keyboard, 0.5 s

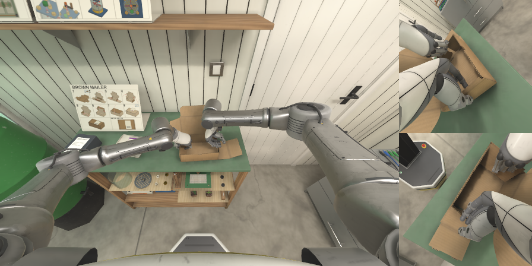R 122 611 472, 69 72 -1, -72 69 -4, 14, tips 16 35 134, 25 65 135, 7 66 135, -11 65 131. L -97 649 466, -18 95 24, -98 -16 -11, 11, tips 15 -31 134, 18 -67 131, 7 -48 67, -11 -46 61. Base. Head 0 48. Camera 695, 0 74 67, 100 0 0

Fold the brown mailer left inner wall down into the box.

R> z5 L> a1 r2 s1 i3 l3 x10 index 0 0 1
